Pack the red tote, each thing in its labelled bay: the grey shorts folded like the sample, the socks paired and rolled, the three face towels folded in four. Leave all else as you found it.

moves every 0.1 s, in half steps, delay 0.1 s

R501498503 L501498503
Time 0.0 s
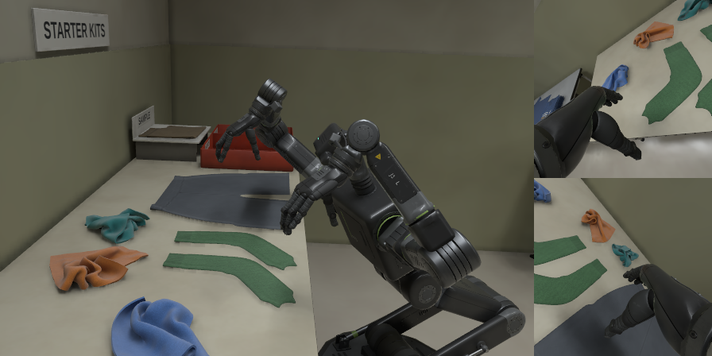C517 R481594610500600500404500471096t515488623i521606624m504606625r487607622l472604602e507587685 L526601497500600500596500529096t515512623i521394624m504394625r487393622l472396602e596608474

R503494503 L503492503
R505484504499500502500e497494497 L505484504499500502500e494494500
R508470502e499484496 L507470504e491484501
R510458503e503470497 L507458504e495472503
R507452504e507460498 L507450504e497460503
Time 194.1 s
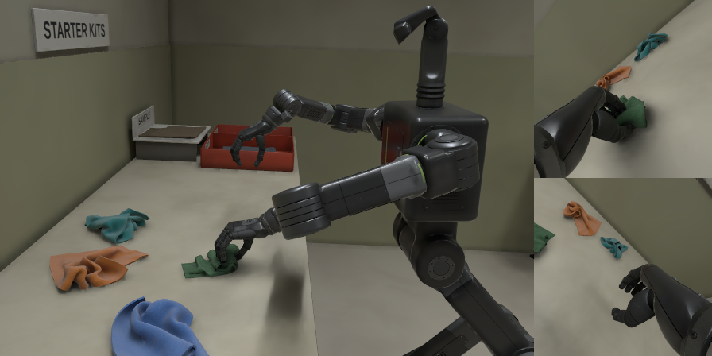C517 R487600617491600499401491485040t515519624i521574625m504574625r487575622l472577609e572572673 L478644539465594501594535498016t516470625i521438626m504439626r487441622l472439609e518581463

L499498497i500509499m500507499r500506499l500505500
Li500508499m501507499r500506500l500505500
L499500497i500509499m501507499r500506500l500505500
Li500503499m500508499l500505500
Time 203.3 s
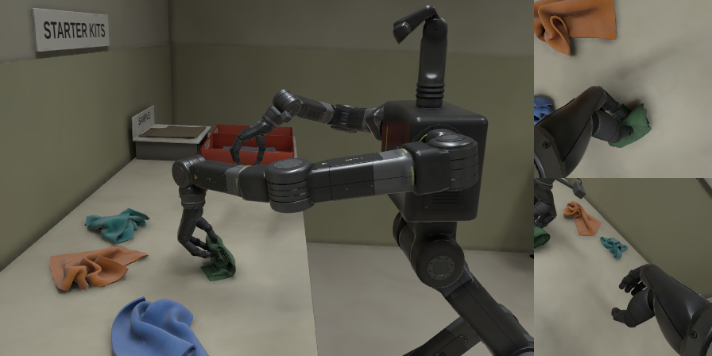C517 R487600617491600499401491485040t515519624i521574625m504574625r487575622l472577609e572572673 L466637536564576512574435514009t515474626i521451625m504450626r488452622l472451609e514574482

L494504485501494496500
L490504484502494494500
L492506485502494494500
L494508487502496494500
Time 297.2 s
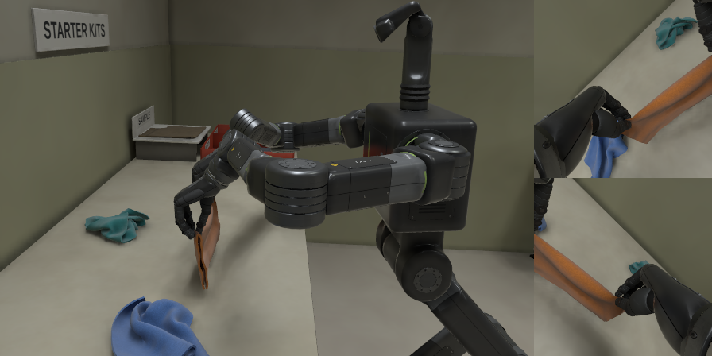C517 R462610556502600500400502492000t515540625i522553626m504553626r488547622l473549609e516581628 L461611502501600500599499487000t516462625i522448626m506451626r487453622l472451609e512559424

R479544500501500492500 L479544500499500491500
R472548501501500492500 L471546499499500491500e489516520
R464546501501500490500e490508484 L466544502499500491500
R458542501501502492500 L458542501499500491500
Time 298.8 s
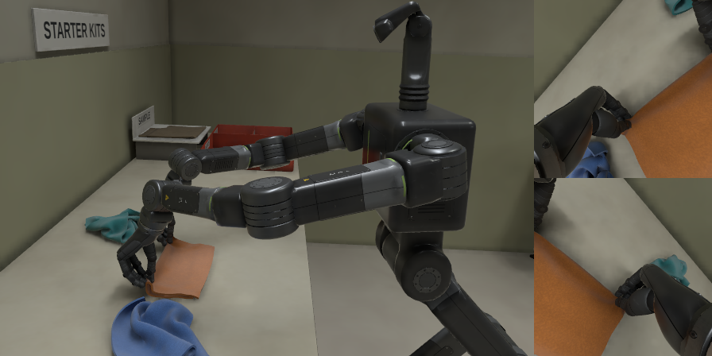C517 R434641556525597502403525492000t515540625i522553626m504552626r488547622l473549609e507589608 L432642503524597497596476487000t516462625i522448626m506451626r487453622l472451609e503575450

R485512501 L485512499
L494506500
R498500499 L498502499
hold
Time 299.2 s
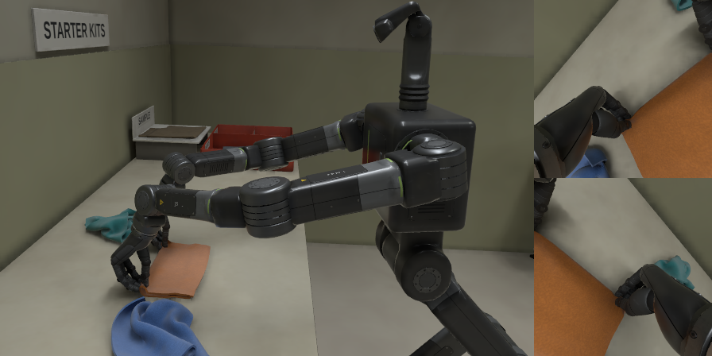C517 R430644557526597502404526492000t515540625i522553626m504552626r488547622l473549609e505589604 L429645503526597497596474488000t516462625i522448626m506451626r487453622l472451609e503576456

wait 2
R500500500t504531485i497482492m501492495r499503500l499502500 L501498498t503467484i498518492m499509495r500498500l499498500
R498500499t501510495i499498498m500505499r499511501l498508501 L498498499t501486494i499502498m498496499r499489501l498492501
R496500499t500486500i499519501m500517501r499522502l498522501 L496498499t499511499i500484499m499478501r499479501l498480501
R494498498t499477500i497523500m500521500r500522500l500523500 L496498501t499520500i501480499m499478501r500478501l500479500
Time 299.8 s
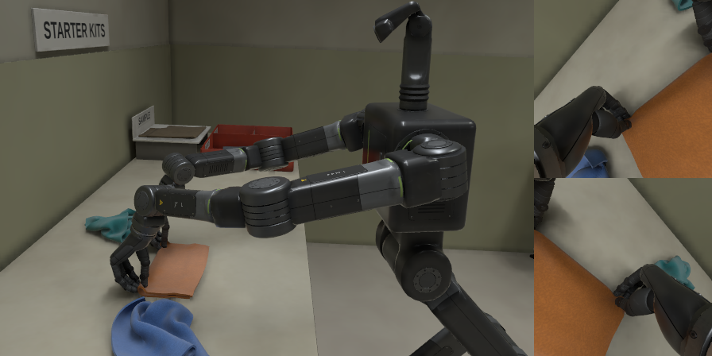C517 R430644557526597502404526492000t516540624i526552626m504554626r487551622l472552610e505589604 L428645503525597497596474488000t516462625i520447626m506450626r487449622l471448610e503577456

R494496498t500473500i498522498m500517499r501514499 L494498498t499522500i500480499m499484499r501487499
R494494498t500486500i498511498m500510499r501508498l501509499 L494496500t500512500i500490500m499491499r501492498l501492499
R494492500t500496500i499504500r500506499l501506499 L494494498t500503500m499496499l501494499
R494492500m500501500 L496492501r500497500
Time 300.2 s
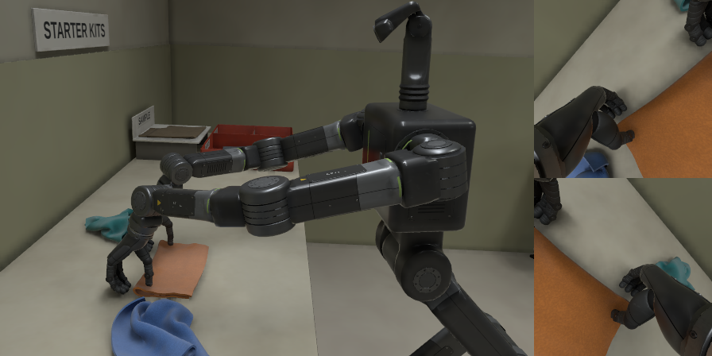C517 R428644556526597502404526492047t515515624i521578625m504576625r488574622l472576610e505589603 L427645503525597497596474488041t515482624i521425625m504426626r487427622l472426610e503577458

R494488500t500501500i500499500r500503500 L494488498t500499500l501498500
R496486499l500501500 L494484498
R496478499 L496478499i500501500
R498476499 L498476499
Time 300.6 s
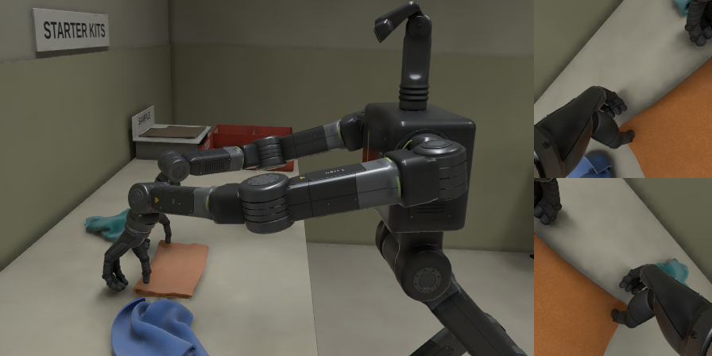C517 R427643557526597502404526492045t515516624i521577625m504577625r487577621l472579609e504588601 L425643503525597497596474488041t515481624i521425625m504426625r487425622l473423609e502576460

R498474499500496500500 L501478498
R503478499499492502500 L503480497501500503500
R505474497499488504500 L504480495501502504500e499486485
R508468494498484506500 L504476493501502504500
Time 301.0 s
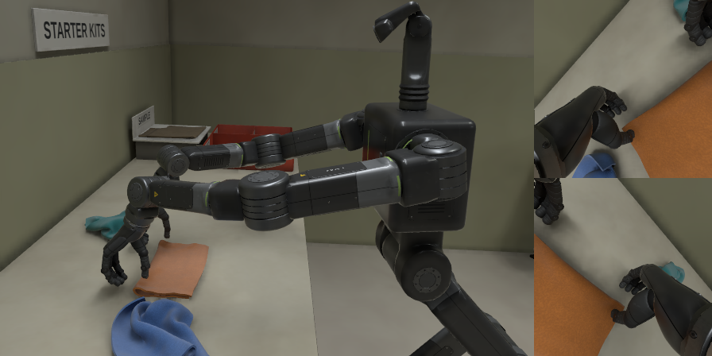C517 R426639556525597503404525489045t515517624i521577625m504577625r487577621l472579609e503586602 L425639503525597497596475488040t515481624i521426625m504426625r487425622l473423609e502574459

R509462492498478508500e503486522 L506470489500502506500
R509462492499472510500e505486523 L508466488502502507500
R511466491496468511500e506490525 L509460484503502511500
R514472488497466510500 L512456483503504511500
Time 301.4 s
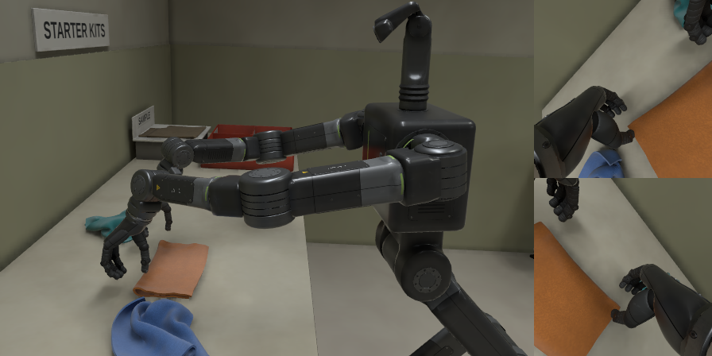C517 R427632555519598505405520474045t515517624i521577625m504577625r487577621l472579609e504584606 L425634501520598497597479486040t515481624i521426625m504426625r487425622l473423609e502571453

R517478487495462509500 L513456479503504511500
R518478483495460509500 L514456477503504511500
R518482483494460506500 L515460473503504511500
R521484480494462506500 L518462472503506509500
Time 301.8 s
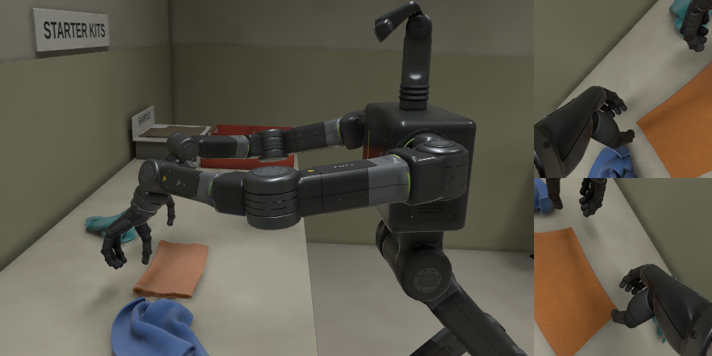C517 R430628553512599506414513451045t515517624i521577625m504577625r487577621l472579609e506584610 L427626498512599498598488483040t515481624i521426625m504426625r487425622l473423609e504567443

R522486478494462506500 L521462469501506509500
R523488476495462509500 L523464468501506509500
R522490478496462507500 L523468468501504509500
R525494476494460506500 L524470466504504508500e522484451
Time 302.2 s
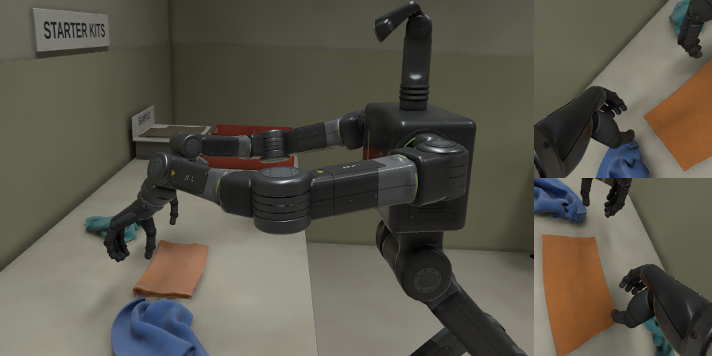C517 R433626549506600505428507431045t515517624i521577625m504577625r487577621l472579609e507585612 L430620492506600499598494480040t515481624i521426625m504426625r487425622l473423609e508565433

R523496476494460504500 L526472466504504508500
R521498473494460504500 L526474464502506507500
R521496473495460503500 L526476464502506507500
R521498473495460503500 L527478462502504507500
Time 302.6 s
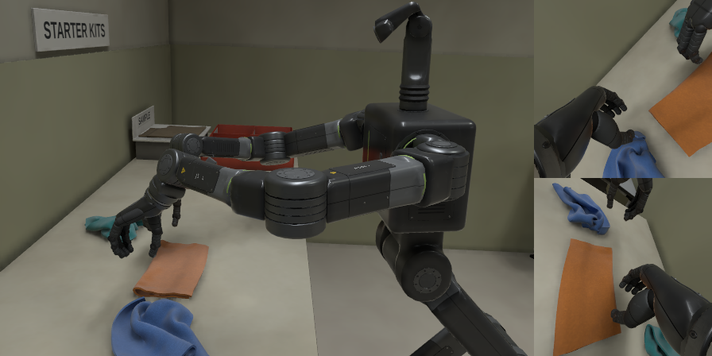C517 R437626544501600502449502414045t515517624i521577625m504577625r487577621l472579609e508587612 L435615486500600500597500477040t515481624i521426625m504426625r487425622l473423609e513562424

R522498471496460501500 L529480463502504507500
R523500469496462501500 L528482465502504507500
R522502471496464501500 L526484466502504507500
R519502475496468501500 L524488470502504507500
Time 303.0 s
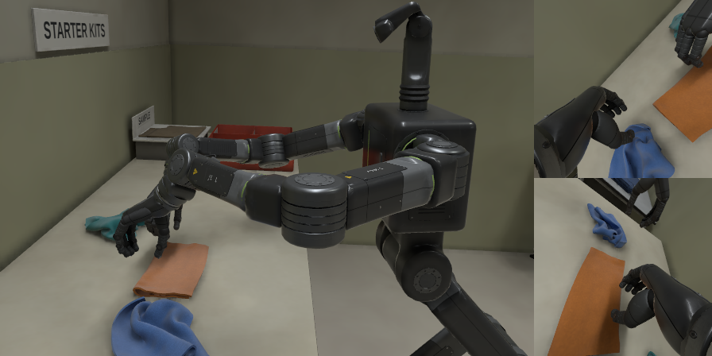C517 R441626538500600499472499404045t515517624i521577625m504577625r487577621l472579609e506588608 L439611479495600502596505474040t515481624i521426625m504426625r487425622l473423609e519562415

R516502478496474501500 L521492475
R512500483497478501500e493496483 L519492479501502504500
R511502487497482501500e494494487 L514494483
R509500490499486502500e495494490 L512496489
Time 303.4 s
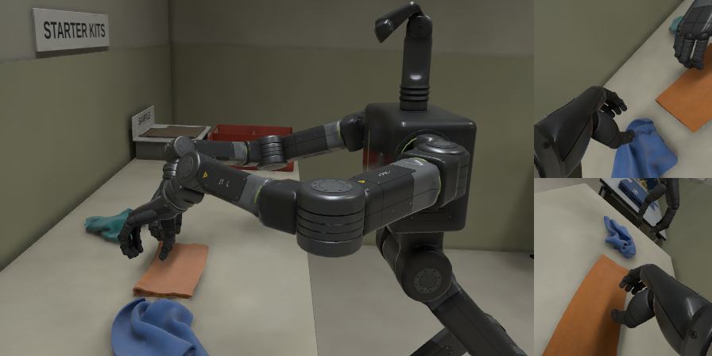C517 R443627534500600497489497401045t515517624i521577625m504577625r487577621l472579609e505588605 L443610474492600503596508472040t515481624i521426625m504426625r487425622l473423609e524562409

L506498494
R503498499500498500500
R502498501
hold
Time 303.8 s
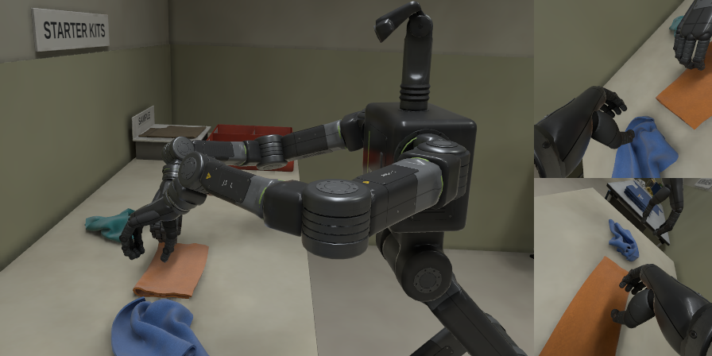C517 R444627533500600497494497400045t515517624i521577625m504577625r487577621l472579609e505588604 L444610473492600503596509472040t515481624i521426625m504426625r487425622l473423609e526562407

hold
hold
hold
L503496503
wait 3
R503504499t500503500i500498500m500497500r500497500l500497500
